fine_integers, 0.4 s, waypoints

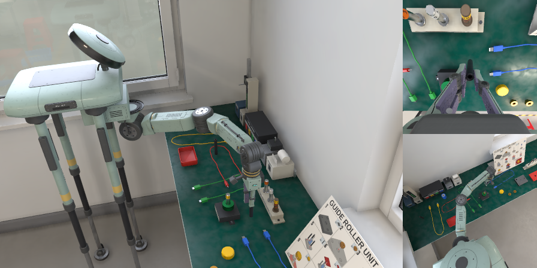R 657 -493 121, 0 0 -100, 0 -100 0, 15. Base. Camera 322 -1508 1175, 12 82 -56, 98 -19 -6
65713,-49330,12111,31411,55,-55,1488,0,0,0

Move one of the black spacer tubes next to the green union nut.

57757,-47705,14871,31426,48,-59,918,-5,1,0
